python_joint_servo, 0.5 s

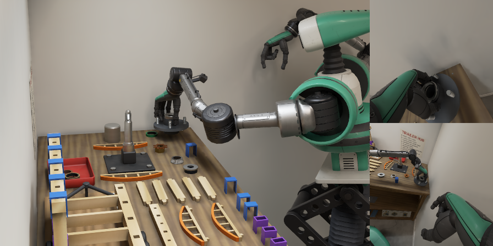R joints 82 110 -29 134 125 -75 26, 330 -262 1125, -6 25 -97, 97 25 1, 36, tips 15 11 125, 15 82 126, 7 44 74, -10 40 66, -22 39 59. L joints 87 16 -65 72 63 -70 12, 645 -25 930, -1 0 -100, -79 62 1, 45, tips 16 -19 124, 23 -80 126, 3 -78 126, -12 -71 122, -28 -88 110. Torso joints 192. Base. Camera -154 1719 1541, 37 -88 -31, -92 -40 2
right.servo_j([1.436, 1.912, -0.507, 2.333, 2.184, -1.310, 0.456])
right.gripper.move(0.036)
right.move_thumb(0.015, 0.011, 0.125)
right.move_index(0.015, 0.082, 0.126)
right.move_middle(0.007, 0.044, 0.074)
right.move_ring(-0.010, 0.040, 0.066)
right.move_little(-0.022, 0.039, 0.059)
left.servo_j([1.524, 0.286, -1.132, 1.257, 1.103, -1.217, 0.217])
left.gripper.move(0.045)
left.move_thumb(0.016, -0.019, 0.124)
left.move_index(0.023, -0.080, 0.126)
left.move_middle(0.003, -0.078, 0.126)
left.move_ring(-0.012, -0.071, 0.122)
left.move_little(-0.028, -0.088, 0.110)
torso.move(0.192)
base.move(0.000, 0.000, 0.000)

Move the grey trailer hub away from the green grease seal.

right.servo_j([1.443, 1.921, -0.512, 2.338, 2.190, -1.307, 0.453])
right.gripper.move(0.037)
right.move_little(-0.021, 0.039, 0.059)
left.servo_j([1.468, 0.444, -1.112, 1.527, 1.078, -1.244, 0.314])
left.gripper.move(0.030)
left.move_thumb(0.021, -0.070, 0.100)
left.move_index(0.020, -0.046, 0.116)
left.move_middle(0.004, -0.060, 0.120)
left.move_little(-0.028, -0.088, 0.109)
